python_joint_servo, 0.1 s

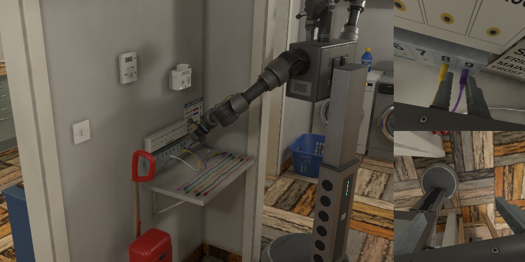R joints -8 141 63 134 -65 64 165, 281 -251 665, 0 0 -100, 34 -94 0, 110. L joints 26 55 -54 94 -19 -49 95, 558 453 119, 61 20 -77, 30 -95 0, 22. Torso joints 931. Base. Camera -1027 1898 966, 68 -65 -34, -69 -73 0
right.servo_j([-0.136, 2.469, 1.100, 2.343, -1.132, 1.110, 2.877])
right.gripper.move(0.110)
left.servo_j([0.450, 0.957, -0.945, 1.637, -0.330, -0.855, 1.652])
left.gripper.move(0.022)
torso.move(0.931)
base.move(0.000, 0.000, 0.000)

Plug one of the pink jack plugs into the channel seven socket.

right.servo_j([-0.139, 2.470, 1.100, 2.343, -1.131, 1.108, 2.878])
left.servo_j([0.412, 0.991, -0.913, 1.686, -0.365, -0.957, 1.797])
